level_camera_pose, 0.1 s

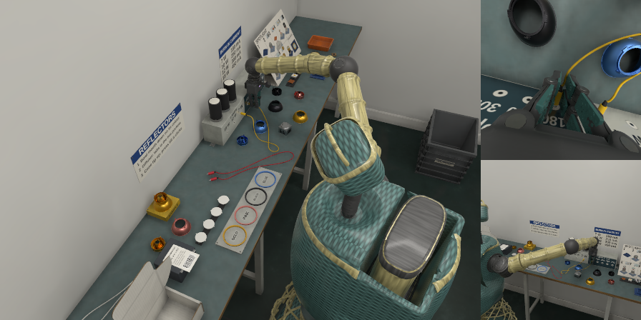R 22 1260 1615, 1 100 0, -42 0 -91, 11. Base. Camera 1322, -3 72 69, 100 5 0
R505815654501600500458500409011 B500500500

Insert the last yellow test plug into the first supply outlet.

R503815655500600500457501410000
